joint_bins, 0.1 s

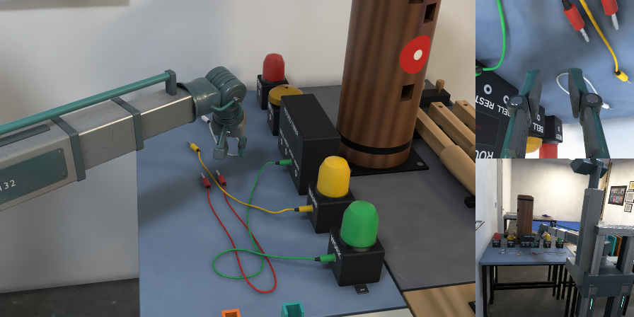R joints -31 90 102 102 16 -71 -41, 654 433 94, 15 40 -91, -94 35 0, 28. Torso joints 606. Base. Camera 470 -678 792, 15 83 -54, 99 -17 1

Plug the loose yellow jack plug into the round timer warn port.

125 128 130 130 131 125 116 74 128 128 128 128
